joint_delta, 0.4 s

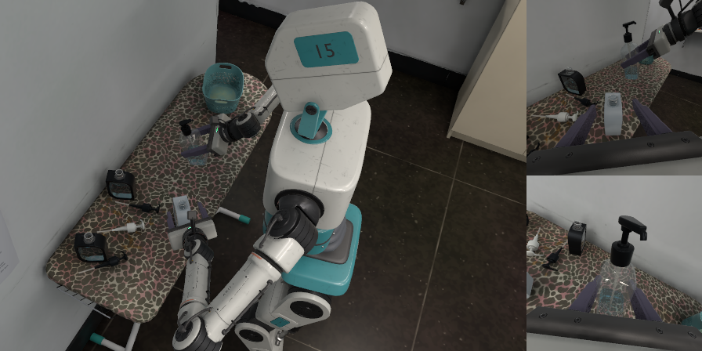R joints 34 59 -75 131 -3 -72 -111, 460 -222 825, 76 -1 -65, 15 -97 19, 61. L joints 48 57 -96 123 -2 -16 -116, 379 30 819, 42 -76 -49, -82 -55 15, 85. Torso joints 361. Base. Camera 48 920 2207, 8 -62 -78, -96 -25 10

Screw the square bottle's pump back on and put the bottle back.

R484473539460484404597492 L275502682431288609505500 B500500500
